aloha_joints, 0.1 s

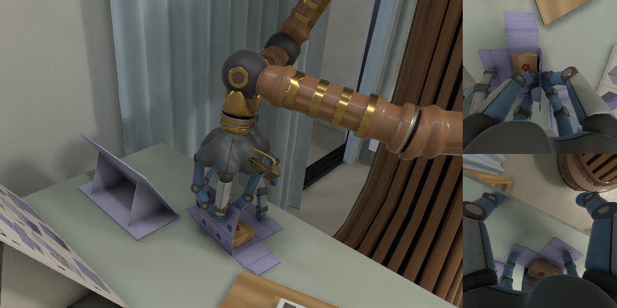R joints 57 27 -93 103 27 -102 -43, 542 -135 21, -2 -2 -100, 10 100 -2, 180, tips 0 -100 179, 100 0 179, 0 100 179, -99 0 179. L joints 18 37 -70 88 28 -96 -77, 664 -28 77, 15 1 -99, 64 76 10, 3, tips 0 14 176, 8 1 178, -2 -9 178, -12 3 175. Torso joints 486. Camera 1006 492 568, -50 -71 -50, -83 55 4
[0.318, 0.653, -1.225, 1.538, 0.491, -1.669, -1.341, 0.02, 0.000, 0.014, 0.176, 0.008, 0.001, 0.178, -0.002, -0.009, 0.178, -0.012, 0.003, 0.175, 0.998, 0.468, -1.615, 1.804, 0.475, -1.787, -0.756, 0.92, 0.000, -0.100, 0.179, 0.100, 0.000, 0.179, 0.000, 0.100, 0.179, -0.099, 0.000, 0.179, 0.486]

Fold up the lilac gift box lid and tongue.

[0.258, 0.711, -1.164, 1.421, 0.583, -1.668, -1.382, 0.00, 0.001, -0.005, 0.163, -0.034, 0.003, 0.140, 0.003, 0.033, 0.139, 0.016, -0.009, 0.154, 0.921, 0.481, -1.573, 1.738, 0.490, -1.822, -0.741, 0.85, 0.000, -0.100, 0.179, 0.100, 0.000, 0.179, -0.003, 0.089, 0.181, -0.089, 0.002, 0.181, 0.485]
